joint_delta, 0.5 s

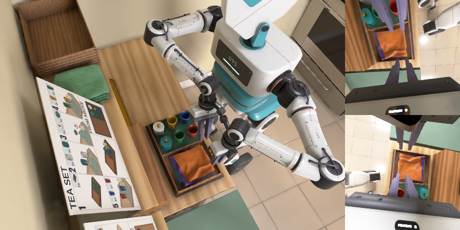R joints 103 5 -97 110 84 -66 29, 353 127 159, 19 31 -93, 97 -21 13, 20. L joints 99 65 -93 131 -91 87 146, 374 243 156, 15 -2 -99, -97 17 -15, 20. Torso joints 295. Base. Camera 765 457 1230, -29 -40 -87, -83 55 3

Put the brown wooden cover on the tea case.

R494528497517460510589526 L499555509498526503467500 B500500500
